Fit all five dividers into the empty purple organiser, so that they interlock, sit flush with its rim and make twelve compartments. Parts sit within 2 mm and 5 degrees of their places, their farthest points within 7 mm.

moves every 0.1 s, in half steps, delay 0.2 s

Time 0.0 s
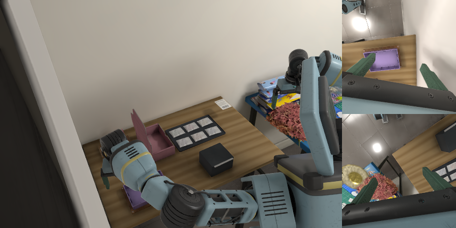C540 R615698492500600500400500491110e684664465 L447718413501600500400501491110e499669355

hold
R500496500 L500496500
R499484498e499504509 L500486500e493504492
R499470498e497500514 L500472500e488500490
R500460500e495488510 L499462498e488488490
R502452499502500499500e493478505 L499454498500500500500e489480493
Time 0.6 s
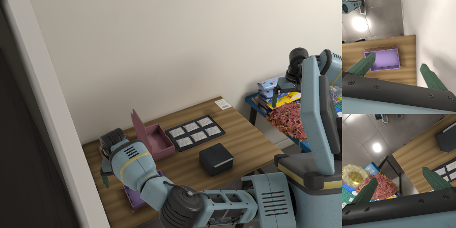C540 R615694492500600500400500491110e684664466 L447714413501600501400501491110e498669354

R502442499e491470499 L500444500e490476495
R500448500e490468497 L500448500502500499500e490474497
R500456500e494466496 L500456500e492472497
R500460500e497466497 L500460500e492472497
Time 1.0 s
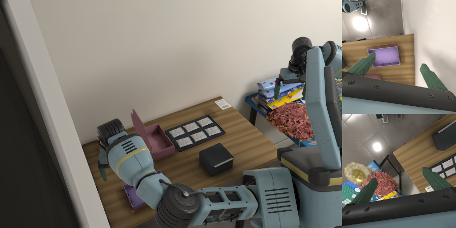C540 R615684492500600501400501491110e683660467 L447704413501600501400501491110e496665353

R499454498e496464495 L500456500e492470497
R499454498e495462493 L500456500e492468497
R500458500e497462493 L499458498e492470495
R500454500502500499500e496460491 L500454500e492468495
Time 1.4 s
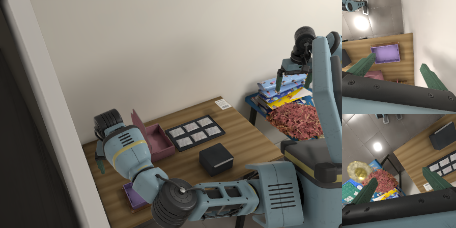C540 R615673491500600501400500491110e681650465 L447693412501600502400501491110e494657352

R499454498e496458489 L500456500501500502500e492468495
R500460500e496462489 L500458500e492470495
R501464502e496466489 L500462500e489474498
R499470503498500501500e495466487 L499466503e487474499
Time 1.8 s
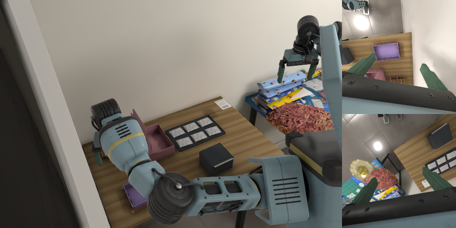C540 R615664491501600502400501491110e680643464 L447685412500600502400500491110e492652351

R500482504e496474489 L500478504497500499500e487478499
R500498504498500501500 Le489492504
R500506504 L501502502
R501508504497500499500 L501504502498500501500
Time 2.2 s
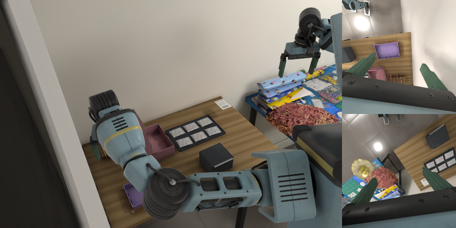C540 R615659492500600501400500491110e679635461 L447678413501600501400501491110e489646351

hold
hold
L499498498
B501502498
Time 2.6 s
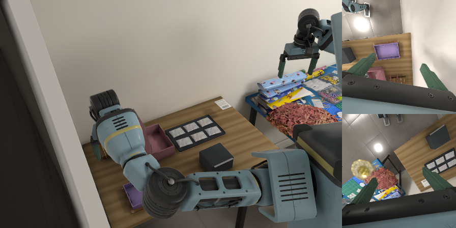C540 R615660492500600499400500491110e678636461 L447679413500600500400500491110e489647352

B504506493
B509512486
B514518478
B518523472
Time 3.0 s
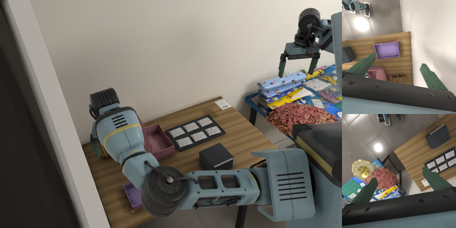C540 R616659493500600500400500493110e678636462 L446679418500600500400500493110e486647356

B521528467
B523531463
B525533460
B526534459
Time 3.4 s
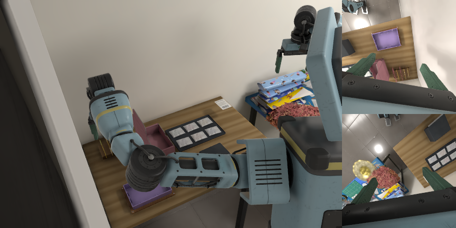C540 R615660502500600500400500502110e674636464 L439679444500600500400500503110e473647378

B526534459
B525532460
B523530463
B521527467
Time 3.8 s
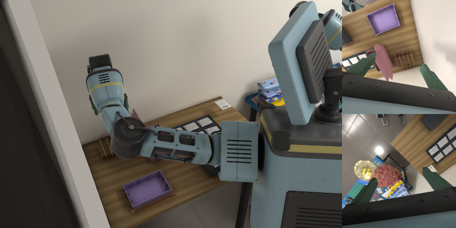C540 R616660514500600500401500515110e670636468 L433679478501600500401501515110e459647408

R500498497 B518524471
B514519477
B509513484
B505507491
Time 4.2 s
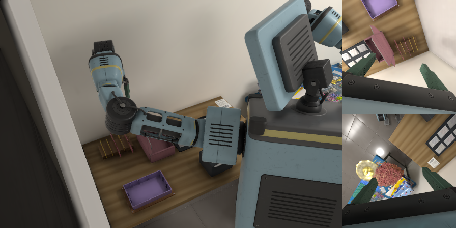C540 R617660521500600499403500523110e667636471 L433679500500600500403501523110e453647426

hold
hold
hold
hold
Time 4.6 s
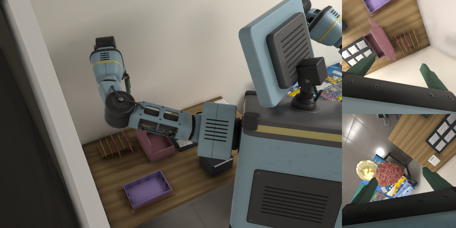C540 R618660523500600500403500525110e666636472 L433679506500600500403500525110e451647434

hold
hold
hold
hold
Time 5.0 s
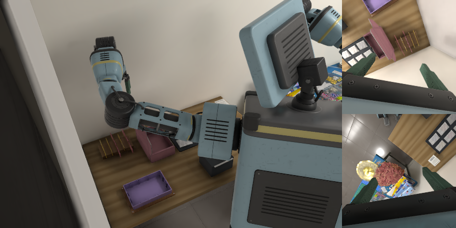C540 R618660523500600500403500525110e667636472 L433679506500600500403500525110e451647434

R500500500 L497516500500496500460e502492496
L493538501500490500460e504486489
L487566500500480500460e501496489
L482588500500472500460
L477600501500470500460
